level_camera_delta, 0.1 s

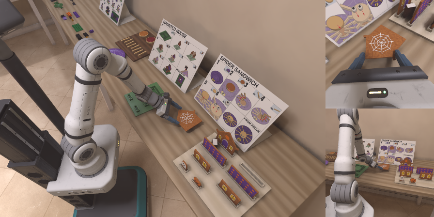R 38 873 645, 75 64 -14, -19 1 -98, 88. Base. Camera 912, -4 78 62, 100 5 0

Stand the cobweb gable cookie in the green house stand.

R500497501500500500490
